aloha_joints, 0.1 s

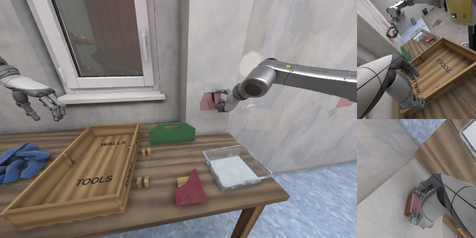R joints 98 87 -79 104 -98 52 34, 700 -308 1055, 98 20 -2, -1 -5 -100, 43, tips 14 21 134, 26 79 135, 7 80 135, -11 47 60. L joints 102 80 -77 72 142 -97 -66, 606 404 1045, 0 0 -100, 3 100 0, 56, tips 13 -15 134, 25 -87 136, 7 -87 135, -11 -43 71. Torso joints 506. Base. Camera 146 -14 1235, 88 -14 -45, -15 -99 0
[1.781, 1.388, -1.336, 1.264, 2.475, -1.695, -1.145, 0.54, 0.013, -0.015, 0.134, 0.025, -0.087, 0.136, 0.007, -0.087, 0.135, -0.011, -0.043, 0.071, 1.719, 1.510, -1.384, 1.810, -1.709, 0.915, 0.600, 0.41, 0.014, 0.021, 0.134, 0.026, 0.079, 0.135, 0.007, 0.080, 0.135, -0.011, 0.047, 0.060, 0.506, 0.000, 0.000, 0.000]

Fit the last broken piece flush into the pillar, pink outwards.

[1.781, 1.389, -1.336, 1.265, 2.475, -1.695, -1.145, 0.54, 0.012, -0.014, 0.134, 0.025, -0.087, 0.136, 0.007, -0.086, 0.136, -0.011, -0.043, 0.071, 1.715, 1.497, -1.383, 1.789, -1.710, 0.910, 0.590, 0.27, 0.015, 0.056, 0.124, 0.024, 0.062, 0.131, 0.006, 0.062, 0.130, -0.011, 0.046, 0.060, 0.506, 0.000, 0.000, 0.000]
